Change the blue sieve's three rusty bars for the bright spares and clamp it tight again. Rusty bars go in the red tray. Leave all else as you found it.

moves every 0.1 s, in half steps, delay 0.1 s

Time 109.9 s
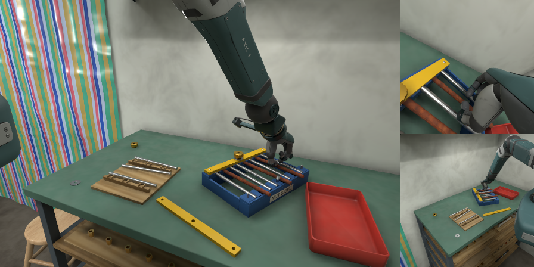C521 R557589411504600504580495560004t518533606i518561608m506544574e487473352

R497510500
hold
Rt500505500i501495500
hold
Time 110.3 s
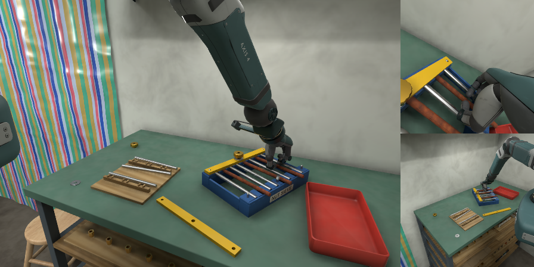C521 R557590411504600504580495560004t518534606i518561608m506544574e487475352

Ri501495500
Rt500497500
Rt500501498i500496497m500500499
Rt501505496i501493495m500500497
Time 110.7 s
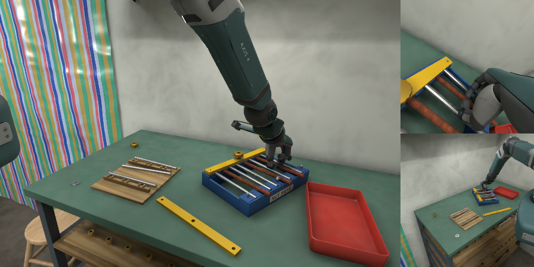C521 R557590411504600504580495560000t518535606i519556608m506544574e487475352

Ri501494496
R501498498t501508496i501493496m500500497
R503496497t501509496i501492496m500500497
R506494492i502492496m500500497
